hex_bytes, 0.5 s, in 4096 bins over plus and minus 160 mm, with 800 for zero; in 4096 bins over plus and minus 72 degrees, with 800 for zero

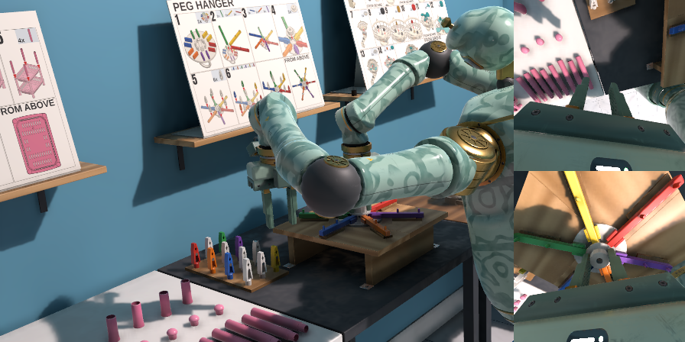R 201 483 1505, 0 100 0, 98 0 20, 31. L 12 417 1254, 0 100 0, 96 0 28, 36. Base. Camera 610, -2 24 97, 100 9 0

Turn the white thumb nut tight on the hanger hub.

7FF80580F7F9808B04C57800800800800800800AC7800800800
